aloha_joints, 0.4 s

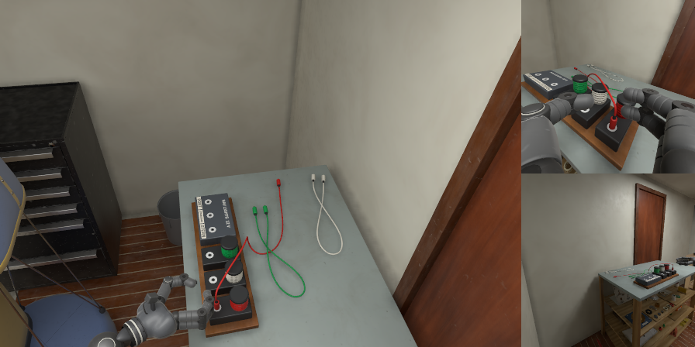R joints 75 91 -107 130 19 -8 156, 696 -379 152, 86 49 -15, 50 -86 8, 42, tips 0 -33 159, 15 31 160, -15 32 161. Torso joints 657. Base. Camera 690 -935 1056, 20 71 -67, 97 -24 3
[1.315, 1.586, -1.874, 2.266, 0.330, -0.132, 2.725, 0.27, 0.000, -0.033, 0.159, 0.015, 0.031, 0.160, -0.015, 0.032, 0.161, 0.657, 0.000, 0.000, 0.000]

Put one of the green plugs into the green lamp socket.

[1.450, 1.555, -1.678, 2.110, -0.230, 0.310, 2.808, 0.28, 0.000, -0.033, 0.159, 0.015, 0.032, 0.160, -0.015, 0.032, 0.161, 0.657, 0.000, 0.000, 0.000]
